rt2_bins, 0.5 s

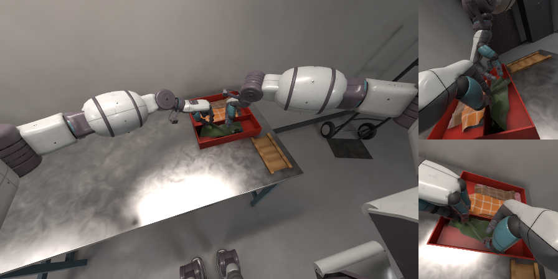R 631 -236 106, -27 24 -93, 93 -17 -31, 2, tips 22 41 152, 24 73 153, 8 54 92. L 661 -142 109, -5 -35 -94, -19 92 -34, 0, tips 20 -49 152, 25 -67 154, 9 -56 79. Base. Head -14 54. Camera 163 -18 673, 56 -14 -81, -25 -97 0

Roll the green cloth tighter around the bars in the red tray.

0 129 135 115 125 124 116 234 128 129 128 128 128 127 128 128 128 128 128 128 128 128 128 255 128 128 128 128 128 128 128 128 128 128 128 128 128 128
